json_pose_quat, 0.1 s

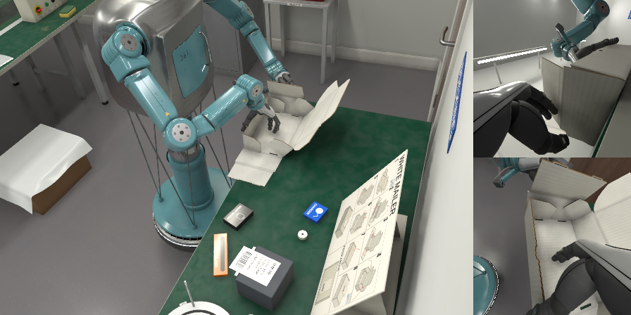R 376 -33 842, -34 -17 -92, 66 66 -36, 96, tips 16 -6 124, 21 104 125, 3 116 124. L 449 169 864, 76 -56 -32, -3 47 -88, 39, tips 15 -19 124, 21 -73 125, 4 -74 125. Base. Camera 906 -1127 1880, -36 62 -69, 91 41 -10
{"right": {"position": [0.376, -0.033, 0.842], "rotation": [0.124, -0.384, -0.903, 0.149], "gripper": 0.096, "thumb": [0.016, -0.006, 0.124], "index": [0.021, 0.104, 0.125], "middle": [0.003, 0.116, 0.124]}, "left": {"position": [0.449, 0.169, 0.864], "rotation": [0.354, -0.229, 0.780, -0.462], "gripper": 0.039, "thumb": [0.015, -0.019, 0.124], "index": [0.021, -0.073, 0.125], "middle": [0.004, -0.074, 0.125]}, "base": [0.000, 0.000, 0.000]}

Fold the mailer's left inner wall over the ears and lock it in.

{"right": {"position": [0.372, -0.036, 0.831], "rotation": [0.142, -0.379, -0.898, 0.175], "gripper": 0.095, "thumb": [0.015, -0.005, 0.124], "middle": [0.005, 0.116, 0.125]}, "left": {"position": [0.449, 0.155, 0.875], "rotation": [0.363, -0.208, 0.813, -0.405], "gripper": 0.040, "thumb": [0.015, -0.020, 0.124], "index": [0.021, -0.075, 0.126]}}
